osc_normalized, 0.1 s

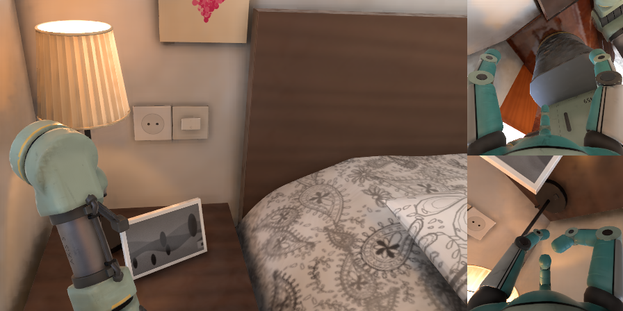R 592 -148 155, 68 4 -73, -25 95 -19, 10, tips 0 0 147, 17 10 108, -17 10 108. L 313 18 363, 0 0 -100, 0 -100 0, 142, tips 0 82 147, 71 -41 147, -71 -41 147. Camera -26 -278 563, 87 -18 -46, -17 -98 5

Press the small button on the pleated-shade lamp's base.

[0.000, 0.000, 0.000, 0.000, 0.000, 0.000, 0.85, 0.000, 0.000, 0.000, 0.000, 0.000, 0.000, 0.000, 0.000, 0.000, 0.000, 0.000, 0.000, 0.000, 0.000, 0.000, -1.00, 0.000, 0.000, 0.000, 0.000, 0.000, 0.000, 0.000, 0.000, 0.000]
